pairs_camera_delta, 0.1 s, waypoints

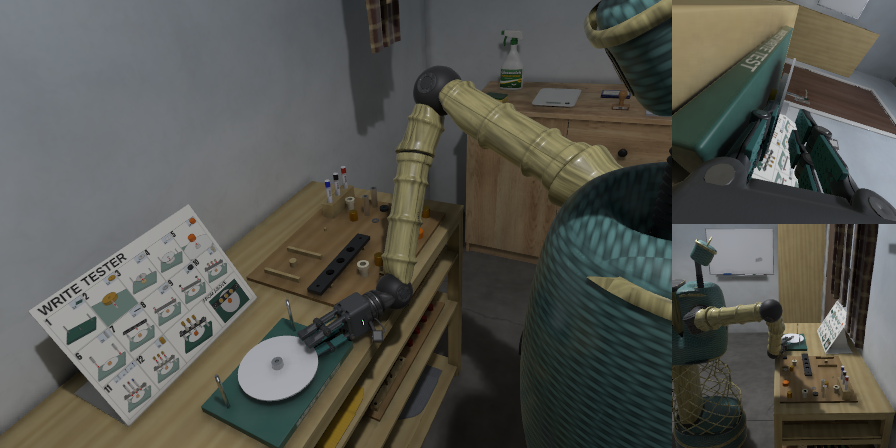R -52 256 1013, -82 43 -38, -17 -82 -55, 25. Base. Camera 794, -13 -84 -53

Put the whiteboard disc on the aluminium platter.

position x=+1 y=-1 z=+1 rotation rx=-0.1 ry=-0.2 rz=-0.4 grip=-1 | base forward=+0 left=+0 turn_left=-0.1
